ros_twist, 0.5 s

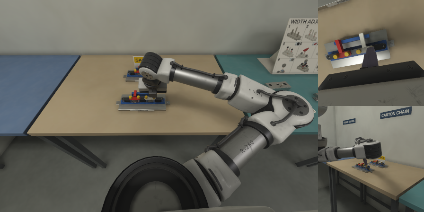R 663 -5 67, 35 -2 -94, -5 -100 0, 0. Camera 246 -5 504, 62 -4 -78, -6 -100 0

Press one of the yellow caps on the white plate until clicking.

twist: {linear: {x: 0.021, y: -0.002, z: -0.007}, angular: {x: 0.00, y: 0.00, z: 0.00}}
gripper: {position: 0.000}
